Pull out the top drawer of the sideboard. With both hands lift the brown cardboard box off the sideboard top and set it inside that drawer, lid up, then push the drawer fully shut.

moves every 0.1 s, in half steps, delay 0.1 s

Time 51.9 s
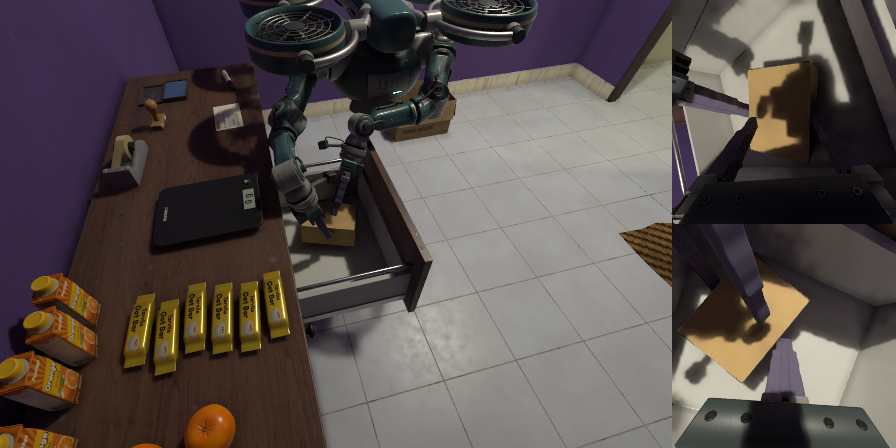C551 R490679386532595505548489413000e466624438 L494676406468580449499554584080e562626462

hold
hold
hold
R499508511504498502500
R499510511503498504500
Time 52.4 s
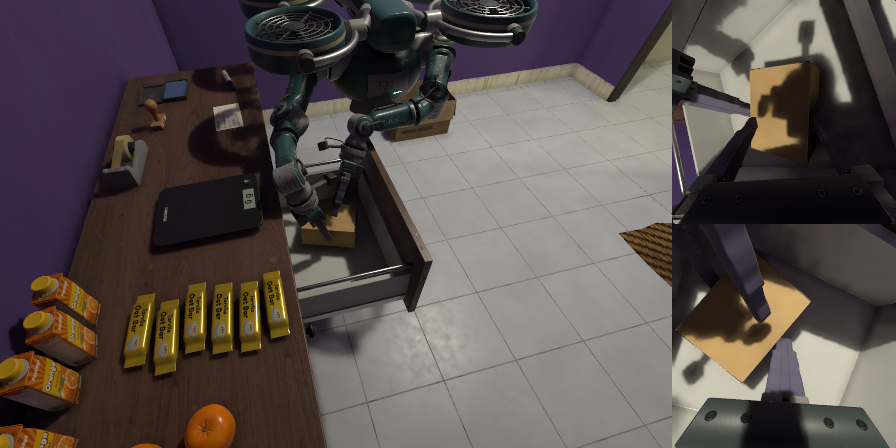C551 R490679385531595505549489414000e467624438 L494676406469580449499554584080e562626462

R501514512503500504500
R500514513503500504500
R500514513504500505500
R498514512504500505500
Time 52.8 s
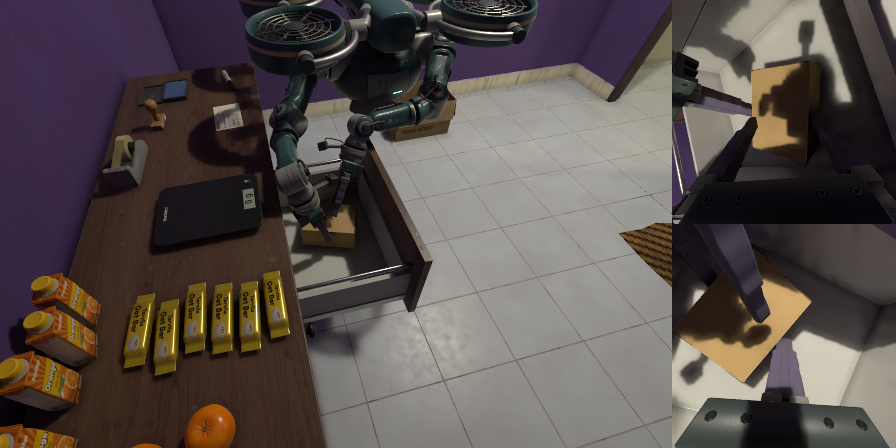C551 R490681385529596504549489414000e466625438 L494676406469580449499553585080e562626462

R499514511504500505500
R499514511502498505500
hold
R501502503500500500500 L501500503500500500500
